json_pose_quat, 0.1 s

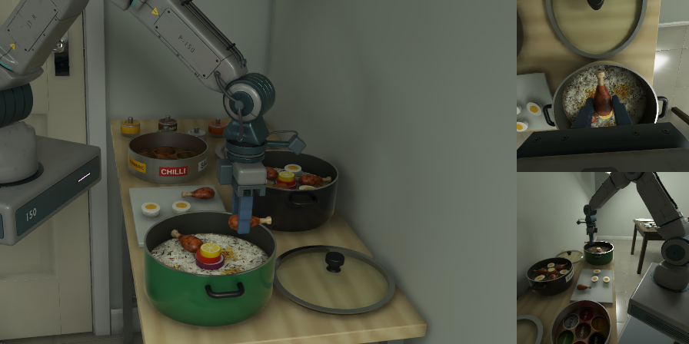R 603 -80 140, 0 0 -100, 52 -85 0, 32. Base. Camera 886 -1059 668, -23 89 -39, 96 28 7
{"arm": {"position": [0.603, -0.080, 0.140], "rotation": [0.000, -0.963, -0.271, 0.001], "gripper": 0.032}, "base": [0.000, 0.000, 0.000]}

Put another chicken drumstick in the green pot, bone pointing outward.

{"arm": {"position": [0.603, -0.080, 0.125], "rotation": [0.000, -0.963, -0.271, 0.000], "gripper": 0.030}}
